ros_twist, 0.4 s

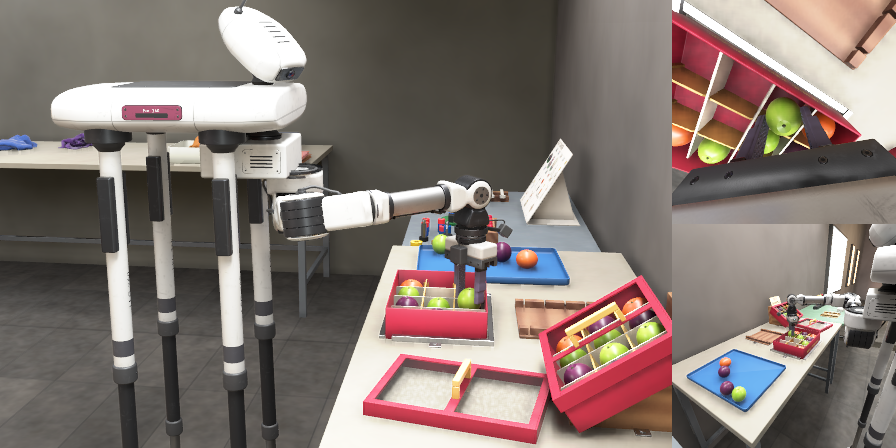R 650 -184 919, 1 0 -100, 68 -73 0, 46. Base. Camera 595 -1858 1481, -13 96 -24, 99 14 -1

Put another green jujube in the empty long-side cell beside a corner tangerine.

twist: {linear: {x: 0.003, y: -0.004, z: -0.010}, angular: {x: 0.00, y: 0.00, z: 0.00}}
gripper: {position: 0.043}
cmd_vel: {linear: {x: 0.000, y: 0.000}, angular: {z: 0.000}}
